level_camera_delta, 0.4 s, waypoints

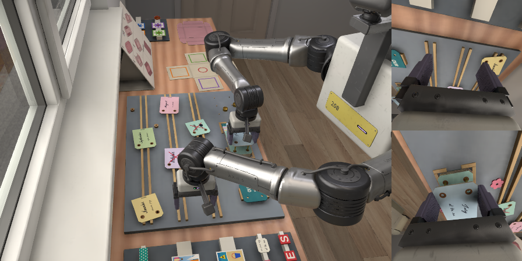R 185 812 878, 0 100 1, -99 0 -14, 75. L 21 779 587, 0 100 0, -99 0 -13, 88. Base. Camera 894, 2 66 75, 100 -3 0

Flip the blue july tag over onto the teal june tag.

R500510500500500500494 L500500500500500500500
